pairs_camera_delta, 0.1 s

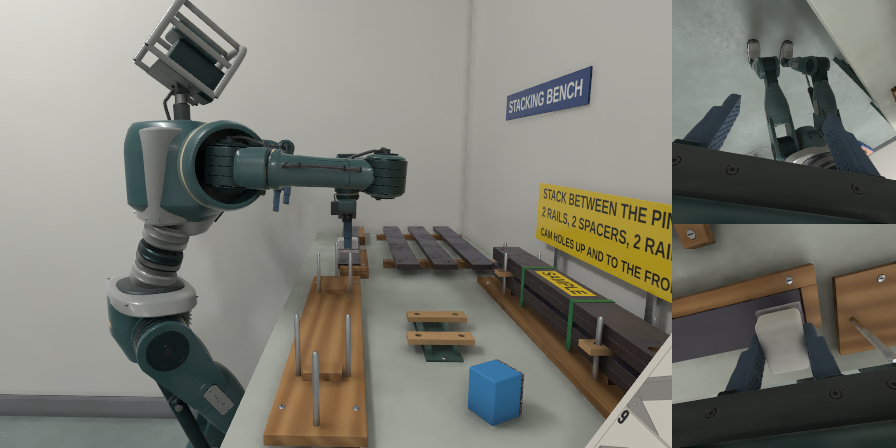R 33 50 1199, 1 99 16, -5 16 -99, 39. L -192 -68 1529, -5 95 -30, 47 -24 -85, 86. Base. Camera 335, -1 -99 -16

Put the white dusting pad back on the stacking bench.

R: position x=+5 y=+0 z=-2 rotation rx=+0.0 ry=-2.5 rz=-0.4 grip=-10 | L: position x=+0 y=+0 z=+0 | base forward=+0 left=+0 turn_left=+0.0
